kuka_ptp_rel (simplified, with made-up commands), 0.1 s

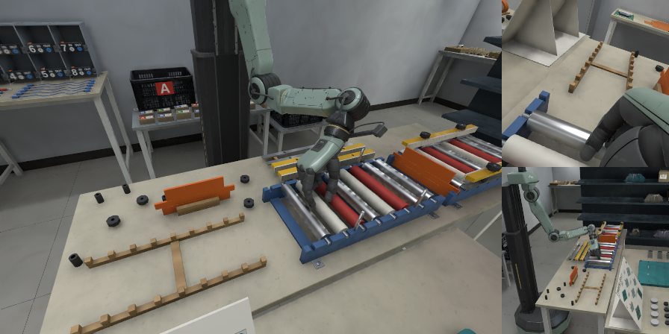R joints -12 15 89 -40 -96 107, 638 -30 66, 34 -2 -94, -10 -99 -2, 18, tips 19 31 148, 20 82 150, 8 54 76, -14 52 67. Torso joints 720. Base. Camera 937 -402 487, -71 38 -59, 46 89 2

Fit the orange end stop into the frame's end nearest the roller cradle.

PTP_REL {A1 0.02, A2 0.35, A3 1.59, A4 -0.17, A5 -1.47, A6 -1.29}
GRIP(18.4)
SET_middle({middle_x 0.0, middle_y -1.0, middle_z 4.0})
SET_ring({ring_x 0.0, ring_y 1.0, ring_z 2.0})
